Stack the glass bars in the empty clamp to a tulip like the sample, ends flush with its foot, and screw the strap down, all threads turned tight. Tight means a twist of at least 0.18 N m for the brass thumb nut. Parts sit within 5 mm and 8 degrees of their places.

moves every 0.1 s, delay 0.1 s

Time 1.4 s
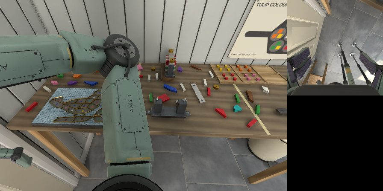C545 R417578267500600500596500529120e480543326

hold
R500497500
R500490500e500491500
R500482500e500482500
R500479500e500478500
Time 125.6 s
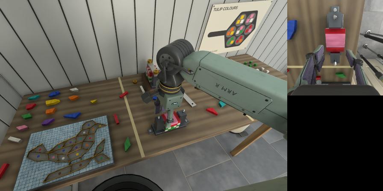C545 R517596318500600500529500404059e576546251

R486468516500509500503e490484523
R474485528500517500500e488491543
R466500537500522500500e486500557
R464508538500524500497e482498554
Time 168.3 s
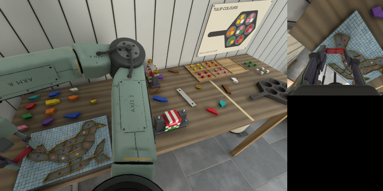C545 R411599287499600500554500584049e496545327

R554495517499533499500
R555494517500534499500
R554494517500534499500
R554494516500534499500e565496471
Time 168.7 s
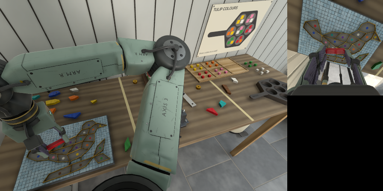C545 R434596294499600500587501550049e523543320

R555494517499534499500e565498465
R554494517499533499500
R554494517499534499500
R555494517500534499500
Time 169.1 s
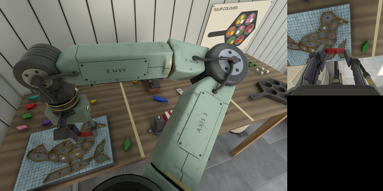C545 R454594300499600500600501509049e543543309

R554494517500533500500
R554494517500534500500e542505446
R555494517500534499500e535502445
R555493517500534499500e529503447
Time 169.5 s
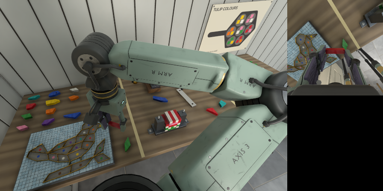C545 R479591307499600500589501455049e567547282

R554494517500534499500e523503450
R555494517500534499500e518502452
R554496517500533499500e513501457
R549498516500530499500e509500465
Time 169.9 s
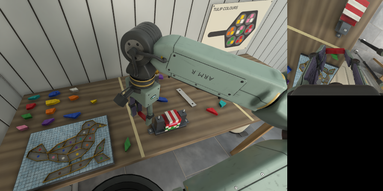C545 R500588313499600500562500422049e574548266

R539499512500524499500e505499474
R527500508500516499500
R512500504501508499500
R504500502
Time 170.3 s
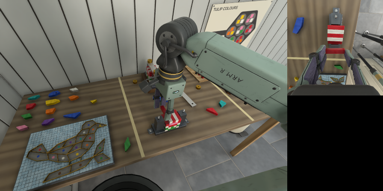C545 R517588318500600500530500405049e577548254

R500500501500500500500
hold
R499502500
R499507500
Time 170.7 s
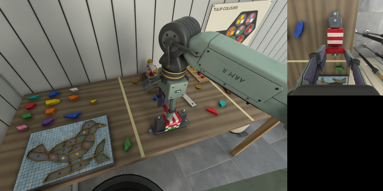C545 R517588319500600500529500404049e577548254

R499513501
R500519501
R500522501
R500519500
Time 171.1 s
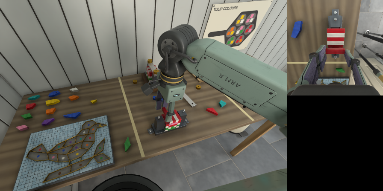C545 R517593319500600500529500404049e578550255

R500514500
R500508500
R500504499
hold
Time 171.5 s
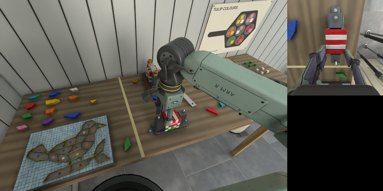C545 R517599319500600500529500404049e578553254

R500501499
hold
hold
R500501500500499500510
hold
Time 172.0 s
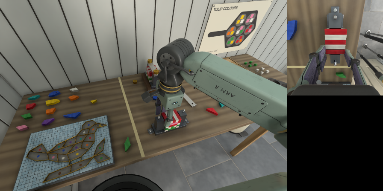C545 R517599319500600500529500404049e579553254

hold
hold
hold
hold
hold
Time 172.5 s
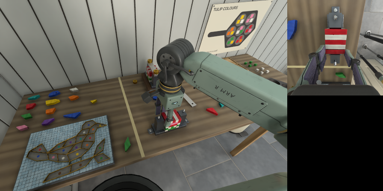C545 R517599318500600500530500405052e579554254

hold
R500495500
R500487500
R502476503500503500478
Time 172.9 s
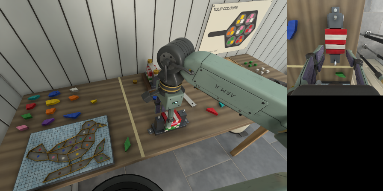C545 R517597318500600500530500405059e578553254

R506464507500508500500
R513467516500516500500e493477500
R522484527500526500500e493480502
R528500535500533500500e494486506
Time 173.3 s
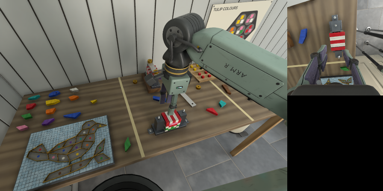C545 R522586325500600500508500400037e576545255

R529506537500535500500e494490509
R529509537500535500500e494491512
R529513537500535500500
R530518537501535499500
